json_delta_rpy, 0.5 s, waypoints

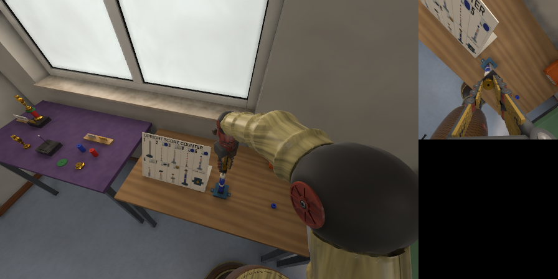R 437 371 313, 0 -1 -100, 89 -45 0, 26. Camera 43 233 991, 57 31 -76, 48 -88 0

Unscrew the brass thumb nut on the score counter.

{"arm": {"position": {"x": 0.7, "y": 0.3, "z": 0.3}, "rotation": {"roll": 0.0, "pitch": 0.1, "yaw": 64.3}, "grip": 0.12}}
